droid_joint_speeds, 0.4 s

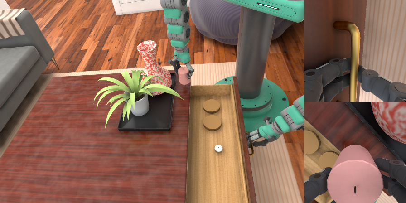R joints -20 21 0 31 -4 -2 109, 451 -68 259, 0 0 -100, 8 -100 0, 52, tips 0 -36 145, 12 33 146, -12 33 146. L joints 44 35 3 24 -69 -14 -31, 427 351 53, 43 -40 -81, -59 56 -59, 0, tips 0 5 143, 12 -5 145, -12 -5 146. Camera 1001 681 1035, -29 -64 -71, -80 57 -19

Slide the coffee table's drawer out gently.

[-0.11, 0.01, 0.01, -0.02, 0.00, 0.02, -0.02, 0.71, 0.000, 0.000, 0.000, 0.000, 0.000, 0.000, 0.000, 0.000, 0.000, -0.01, 0.00, 0.00, 0.00, 0.01, 0.00, 0.01, 1.00, 0.000, 0.048, 0.028, 0.000, -0.043, 0.020, 0.000, -0.043, 0.020]
